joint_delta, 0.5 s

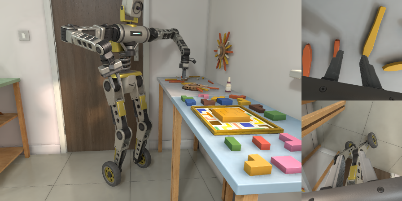R joints 70 80 -83 88 -69 79 20, 382 -410 941, -8 39 -92, -30 -89 -35, 28. L joints 24 96 -57 123 -102 60 -106, 264 399 878, -3 -2 -100, 68 -73 -1, 32. Torso joints 467. Base. Camera 1255 -1100 1145, -65 71 -26, 74 67 0

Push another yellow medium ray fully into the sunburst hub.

L510411522476435558543500 B500500500
